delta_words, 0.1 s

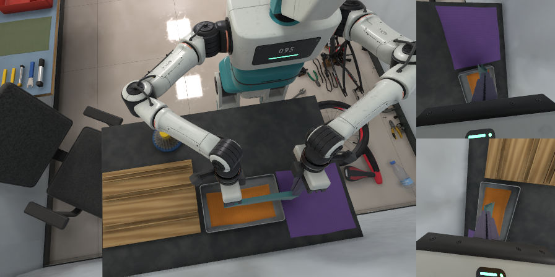R 50 761 43, 8 94 -34, -14 35 93, 2. L 263 761 75, 1 94 -34, 13 -34 -93, 2. Base. Camera 939, -2 95 32, 100 3 0

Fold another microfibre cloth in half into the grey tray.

R left 15 near 23 tipnear 2 close 2 L left 15 down 1 near 23 tipnear 2 close 1 B500500500
